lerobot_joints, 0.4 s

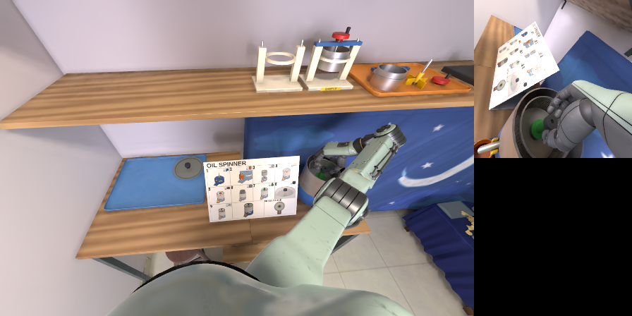R joints 78 65 35 38 -104 -94, 338 -642 1010, 0 0 -100, 91 40 0, 37, tips 19 28 149, 31 85 150, 8 84 150, -13 48 79. Torso joints 648. Base. Head -30 47. Camera 99 -41 1628, 59 -34 -73, -50 -86 0
{"j1.pos": 77.8, "j2.pos": 64.5, "j3.pos": 34.7, "j4.pos": 37.5, "j5.pos": -104.3, "j6.pos": -93.8, "grip.pos": 32, "thumb_x.pos": 19.2, "thumb_y.pos": 28.4, "thumb_z.pos": 148.5, "index_x.pos": 31.1, "index_y.pos": 84.6, "index_z.pos": 150.3, "middle_x.pos": 8.3, "middle_y.pos": 84.2, "middle_z.pos": 149.7, "ring_x.pos": -13.4, "ring_y.pos": 48.1, "ring_z.pos": 79.3, "t1.pos": 647.9, "forward.pos": 0.0, "left.pos": 0.0, "turn_left.pos": 0.0, "pan.pos": -30.2, "tilt.pos": 47.2}

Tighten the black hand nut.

{"j1.pos": 77.7, "j2.pos": 64.8, "j3.pos": 34.3, "j4.pos": 37.2, "j5.pos": -104.3, "j6.pos": -93.6, "grip.pos": 29, "thumb_x.pos": 19.2, "thumb_y.pos": 30.4, "thumb_z.pos": 148.5, "index_x.pos": 31.1, "index_y.pos": 80.1, "index_z.pos": 150.3, "middle_x.pos": 8.3, "middle_y.pos": 81.7, "middle_z.pos": 149.7, "ring_x.pos": -13.4, "ring_y.pos": 48.1, "ring_z.pos": 79.4, "t1.pos": 647.9, "forward.pos": 0.0, "left.pos": 0.0, "turn_left.pos": 0.0, "pan.pos": -30.2, "tilt.pos": 47.2}
